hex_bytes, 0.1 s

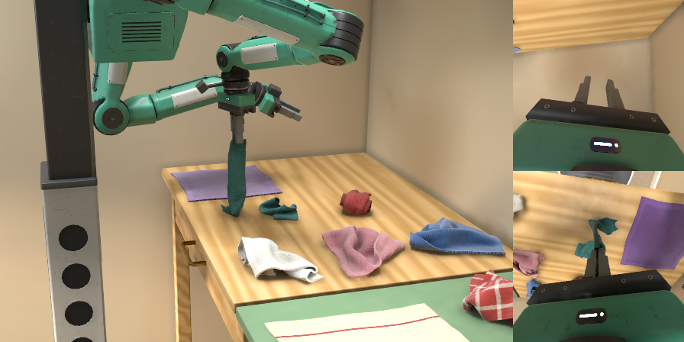R -48 498 1880, 3 100 -2, -54 3 84, 2. L 117 498 2159, 87 46 19, -9 -23 97, 30. Base. Camera 846, 0 30 95, 100 0 0

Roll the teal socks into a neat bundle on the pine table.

8207BF84E80181E825F8A800800800800800800B91800800800
